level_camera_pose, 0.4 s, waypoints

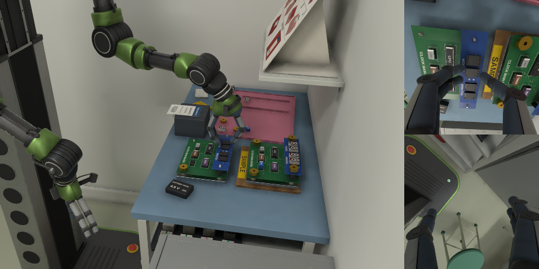R -332 781 815, 23 96 -17, 59 -28 -75, 126, tips 0 -75 146, 12 74 147, -12 74 147. L 83 620 1024, 1 100 0, 99 -1 -17, 28, tips 0 23 145, 12 -22 146, -12 -22 146. Base. Camera 1503, 1 51 86, 100 -2 0
R417695454523596483559472425126t500500500i500500500m500500500 L521655506501600500599499483028t500500500i500500500m500500500 B500500500

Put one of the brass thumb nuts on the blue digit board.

L524650517500600500599500515030t500501500i500499500m500499500
